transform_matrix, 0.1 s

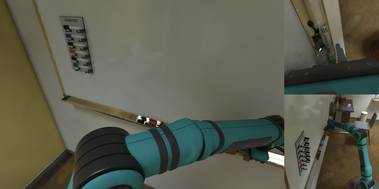R 836 -351 879, 27 10 -96, -90 -33 -29, 26. Camera 221 -278 1432, 63 59 -52, 69 -73 1
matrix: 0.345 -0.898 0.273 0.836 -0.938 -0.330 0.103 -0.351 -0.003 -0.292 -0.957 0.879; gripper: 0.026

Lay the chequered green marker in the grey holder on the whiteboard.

matrix: 0.345 -0.898 0.272 0.836 -0.938 -0.330 0.103 -0.350 -0.002 -0.291 -0.957 0.878; gripper: 0.019
